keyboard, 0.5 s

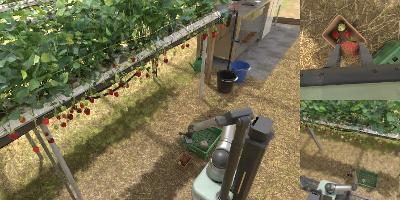R 214 1536 1306, -28 96 -5, -12 2 99, 36. Camera 1781, -5 59 80, 100 8 0

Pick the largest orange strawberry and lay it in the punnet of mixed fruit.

> d7 f103 w1 i1 q2 l4 x2
